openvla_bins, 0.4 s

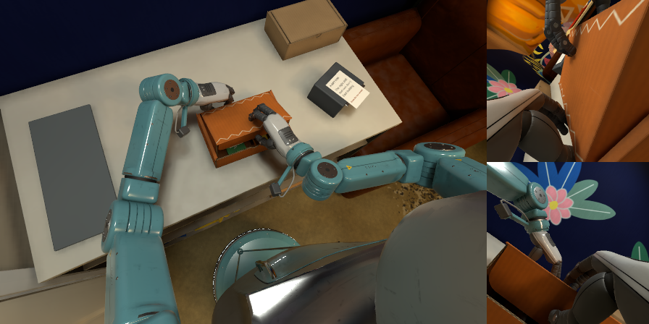R 35 -89 658, -45 -19 87, -26 -90 -34, 38, tips 16 21 124, 21 73 125, 5 74 125. L -71 -163 733, 1 9 100, -90 43 -3, 27, tips 15 -26 124, 20 -68 125, 4 -68 125. Base. Camera 1454, 8 -32 -95

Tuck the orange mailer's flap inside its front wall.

131 136 128 118 133 125 93 128 125 129 128 128 128 128 130 128 128 128 128 128 128 128 74 128 128 128 128 128 128 128 128 128 128 128 128
